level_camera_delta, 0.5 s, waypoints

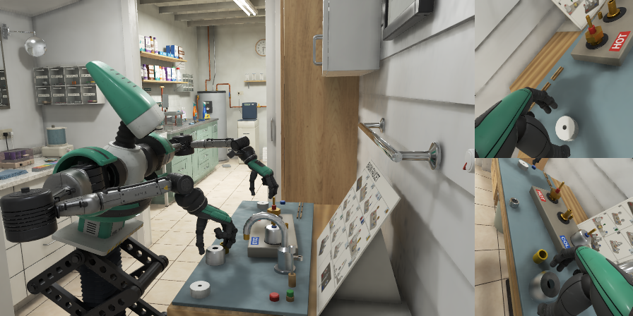R -71 416 1004, 0 100 0, 83 0 56, 65, tips 15 7 124, 24 86 125, 6 86 125, -10 40 66, -22 39 60. L 89 405 1496, 0 100 1, -85 0 52, 65, tips 15 -7 124, 24 -87 126, 6 -86 125, -10 -40 66, -21 -39 60. Base. Camera 470, 0 17 99, 100 2 0

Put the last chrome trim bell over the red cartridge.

R500517500500500500484t500507500i500490500m500490500r500500500l500500500 L500500500500500500501t500500500i500499499m500500500r500500499l500500500 B500500500
